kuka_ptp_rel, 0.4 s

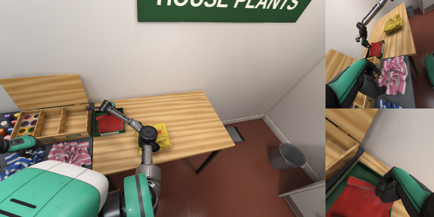R joints 85 20 -82 62 50 -64 53, 692 -84 80, -2 0 -100, 100 -7 -2, 0, tips 15 38 123, 17 53 123, 7 45 63, -10 43 56, -22 42 50. L joints 78 88 -61 124 109 -63 -26, 409 248 204, 1 0 -100, -51 86 0, 20, tips 15 -22 124, 15 -72 126, 6 -43 74, -10 -40 66, -22 -39 59. Torso joints 234. Base. Camera -29 -203 971, 60 -24 -76, -26 -96 10

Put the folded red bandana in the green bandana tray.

R: PTP_REL {A1 -0.46, A2 -2.35, A3 -0.13, A4 -4.39, A5 -1.22, A6 2.07, A7 -0.12}
L: GRIP(20.3)
